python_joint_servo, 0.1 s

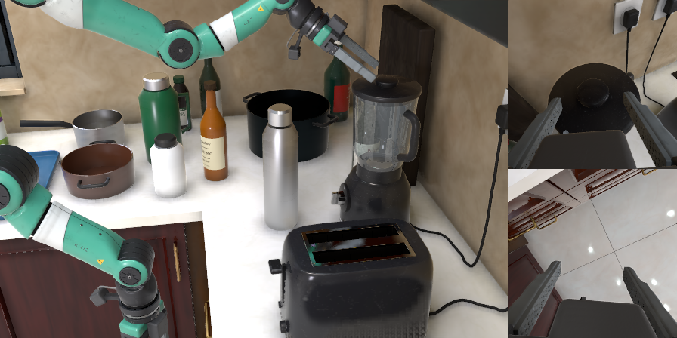R joints -25 34 20 0 -54 25, 334 -41 -13, 0 0 -100, 0 -100 0, 80. L joints 38 53 64 -155 69 152, 575 532 401, 80 13 -59, 16 -99 0, 80. Torso joints 500. Base. Camera 825 -617 799, -37 79 -48, 91 41 -3
right.servo_j([-0.444, 0.597, 0.353, 0.000, -0.951, 0.444])
right.gripper.move(0.080)
left.servo_j([0.669, 0.919, 1.120, -2.705, 1.200, 2.656])
left.gripper.move(0.080)
torso.move(0.500)
base.move(0.000, 0.000, 0.000)

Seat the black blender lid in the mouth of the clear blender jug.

right.servo_j([-0.444, 0.597, 0.352, 0.000, -0.949, 0.445])
left.servo_j([0.730, 0.790, 1.495, -2.688, 1.446, 2.715])
